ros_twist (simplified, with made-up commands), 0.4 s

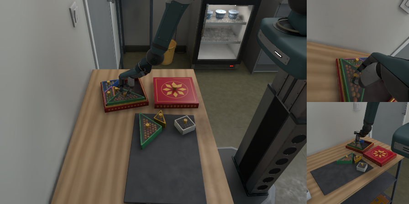R 669 -101 904, 17 24 -95, 83 -55 1, 3, tips 16 35 124, 16 60 125, 7 45 62. Base. Camera 604 692 1564, -6 -74 -67, -100 7 2

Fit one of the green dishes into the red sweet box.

twist: {linear: {x: 0.006, y: 0.004, z: -0.027}, angular: {x: 0.00, y: 0.00, z: 0.00}}
gripper: {position: 0.000}
thumb: {thumb_x: -0.002, thumb_y: 0.000, thumb_z: -0.003}
index: {index_x: 0.000, index_y: 0.000, index_z: 0.000}
middle: {middle_x: 0.000, middle_y: 0.000, middle_z: 0.000}
cmd_vel: {linear: {x: 0.000, y: 0.000}, angular: {z: 0.000}}
